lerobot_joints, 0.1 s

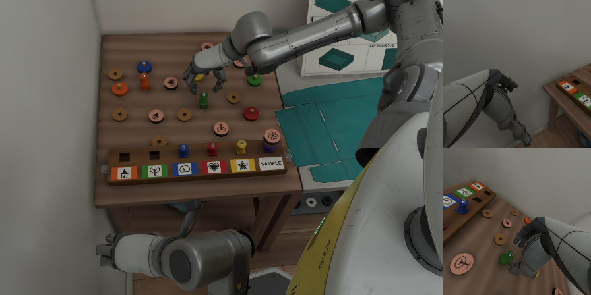R joints 11 78 -44 115 49 -31 22, 521 -420 851, 1 0 -100, 88 47 1, 43, tips 14 21 134, 25 80 135, 6 81 135, -11 44 71. L joints 2 7 -56 134 -33 -105 80, 410 46 926, 19 -29 -94, -86 -51 -2, 104, tips 9 10 133, 25 -112 135, 6 -113 135, -11 -113 131. Torso joints 792. Base. Camera 202 209 1718, 19 -48 -86, -88 -47 7
{"right_j1.pos": 11.0, "right_j2.pos": 77.6, "right_j3.pos": -43.6, "right_j4.pos": 114.8, "right_j5.pos": 48.9, "right_j6.pos": -30.6, "right_j7.pos": 21.7, "right_grip.pos": 41, "right_thumb_x.pos": 13.8, "right_thumb_y.pos": 21.4, "right_thumb_z.pos": 133.8, "right_index_x.pos": 25.2, "right_index_y.pos": 80.2, "right_index_z.pos": 135.1, "right_middle_x.pos": 6.3, "right_middle_y.pos": 80.5, "right_middle_z.pos": 135.3, "right_ring_x.pos": -10.9, "right_ring_y.pos": 43.5, "right_ring_z.pos": 71.1, "left_j1.pos": 1.6, "left_j2.pos": 7.1, "left_j3.pos": -56.4, "left_j4.pos": 133.6, "left_j5.pos": -33.5, "left_j6.pos": -104.6, "left_j7.pos": 79.7, "left_grip.pos": 100, "left_thumb_x.pos": 8.8, "left_thumb_y.pos": 9.9, "left_thumb_z.pos": 133.1, "left_index_x.pos": 24.9, "left_index_y.pos": -112.4, "left_index_z.pos": 134.8, "left_middle_x.pos": 6.5, "left_middle_y.pos": -112.6, "left_middle_z.pos": 135.3, "left_ring_x.pos": -11.4, "left_ring_y.pos": -113.3, "left_ring_z.pos": 131.3, "t1.pos": 791.9, "forward.pos": 0.0, "left.pos": 0.0, "turn_left.pos": 0.0}

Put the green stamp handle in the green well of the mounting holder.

{"right_j1.pos": 11.3, "right_j2.pos": 77.3, "right_j3.pos": -43.9, "right_j4.pos": 114.5, "right_j5.pos": 49.2, "right_j6.pos": -30.8, "right_j7.pos": 21.4, "right_grip.pos": 40, "right_thumb_x.pos": 13.9, "right_thumb_y.pos": 23.0, "right_thumb_z.pos": 133.8, "right_index_x.pos": 25.2, "right_index_y.pos": 79.1, "right_index_z.pos": 135.1, "right_middle_x.pos": 6.8, "right_middle_y.pos": 79.0, "right_middle_z.pos": 135.3, "right_ring_x.pos": -10.9, "right_ring_y.pos": 43.7, "right_ring_z.pos": 70.8, "left_j1.pos": 1.7, "left_j2.pos": 7.1, "left_j3.pos": -56.4, "left_j4.pos": 133.5, "left_j5.pos": -33.5, "left_j6.pos": -104.7, "left_j7.pos": 79.7, "left_grip.pos": 100, "left_thumb_x.pos": 8.8, "left_thumb_y.pos": 9.9, "left_thumb_z.pos": 133.1, "left_index_x.pos": 24.9, "left_index_y.pos": -112.5, "left_index_z.pos": 134.8, "left_middle_x.pos": 6.5, "left_middle_y.pos": -112.5, "left_middle_z.pos": 135.3, "left_ring_x.pos": -11.4, "left_ring_y.pos": -113.3, "left_ring_z.pos": 131.3, "t1.pos": 791.9, "forward.pos": 0.0, "left.pos": 0.0, "turn_left.pos": 0.0}
